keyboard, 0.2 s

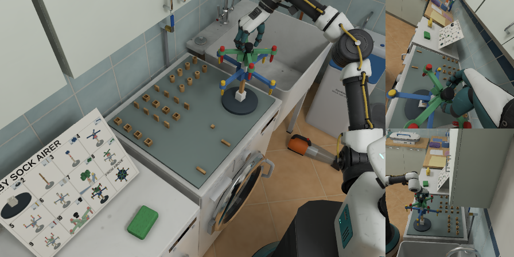R 206 739 963, 1 100 0, -90 0 -43, 42, tips 15 18 124, 24 75 125, 6 75 125, -10 40 65, -22 39 57. Base. Camera 1901, 0 79 62, 100 0 0

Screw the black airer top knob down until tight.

> a2 q2 x1 little 0 0 2
